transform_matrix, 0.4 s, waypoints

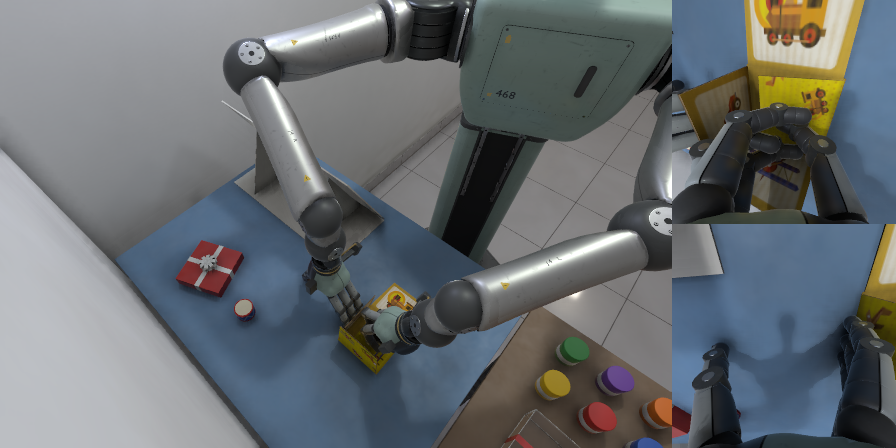R 479 -308 17, 0 -1 -100, 40 92 -1, 126, tips 0 -76 145, 23 74 147, 0 74 147, -23 74 147. L 539 -176 25, -12 -39 -92, 38 83 -40, 0, tips 0 -2 144, 23 15 122, 0 -11 108, -23 15 123. Base. Camera 832 -145 826, -55 -22 -81, -33 94 -3
right matrix: -0.917 0.398 0.002 0.479 0.398 0.917 -0.011 -0.308 -0.006 -0.010 -1.000 0.017; gripper: 0.126; thumb: 0.000 -0.076 0.145; index: 0.023 0.074 0.147; middle: 0.000 0.074 0.147; ring: -0.023 0.074 0.147
left matrix: -0.917 0.382 -0.116 0.539 0.396 0.833 -0.386 -0.176 -0.051 -0.400 -0.915 0.025; gripper: 0.000; thumb: 0.000 -0.002 0.144; index: 0.023 0.015 0.122; middle: 0.000 -0.011 0.108; ring: -0.023 0.015 0.123
base: 0.000 0.000 0.000

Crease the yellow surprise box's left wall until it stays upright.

right matrix: -0.918 0.397 0.000 0.479 0.397 0.918 -0.015 -0.308 -0.006 -0.014 -1.000 0.016; thumb: 0.000 -0.075 0.145; index: 0.023 0.075 0.146; ring: -0.023 0.076 0.146
left matrix: -0.917 0.382 -0.116 0.540 0.396 0.834 -0.384 -0.173 -0.050 -0.398 -0.916 0.035; thumb: 0.000 0.001 0.145
